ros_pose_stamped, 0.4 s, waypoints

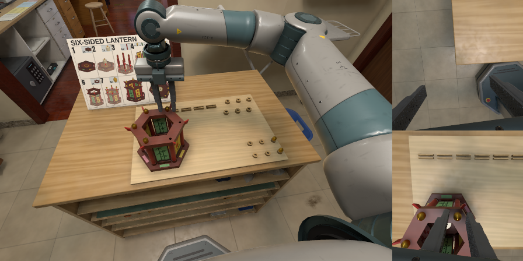R 574 -29 174, 1 0 -100, -22 -98 0, 34. L 409 443 229, 0 0 -100, 0 -100 0, 128. Base. Head -14 50. Camera 129 -17 576, 62 -16 -77, -25 -97 0
right_pose: {position: {x: 0.5743, y: -0.0294, z: 0.1737}, orientation: {x: 0.994, y: -0.109, z: 0.003, w: 0.000}}
right_gripper: {position: 0.0338}
left_pose: {position: {x: 0.4090, y: 0.4431, z: 0.2287}, orientation: {x: 1.000, y: 0.000, z: -0.001, w: 0.001}}
left_gripper: {position: 0.1280}
base: {forward: 0.0000, left: 0.0000, turn_left: 0.000}
head: {pan: -0.249, tilt: 0.879}

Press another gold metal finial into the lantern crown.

right_pose: {position: {x: 0.5737, y: -0.0309, z: 0.1867}, orientation: {x: 0.994, y: -0.109, z: 0.003, w: 0.000}}
right_gripper: {position: 0.0336}
left_pose: {position: {x: 0.4090, y: 0.4431, z: 0.2285}, orientation: {x: 1.000, y: 0.001, z: 0.000, w: 0.000}}
base: {forward: 0.0000, left: 0.0001, turn_left: 0.000}
